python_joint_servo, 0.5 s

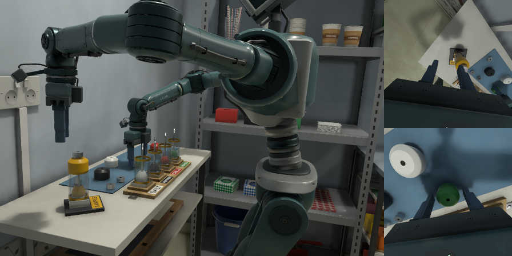R joints 80 16 -103 78 -96 73 -108, 491 -50 28, -1 0 -100, -16 -99 0, 68. L joints 109 65 -109 93 -83 88 -122, 468 386 212, 0 0 -100, 51 -86 0, 47. Torso joints 461. Base. Camera -21 978 369, 28 -94 -18, -96 -29 5
right.servo_j([1.393, 0.282, -1.799, 1.353, -1.674, 1.268, -1.879])
right.gripper.move(0.068)
left.servo_j([1.903, 1.140, -1.904, 1.632, -1.441, 1.531, -2.137])
left.gripper.move(0.047)
torso.move(0.461)
base.move(0.000, 0.000, 0.000)

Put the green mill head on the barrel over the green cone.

right.gripper.move(0.041)
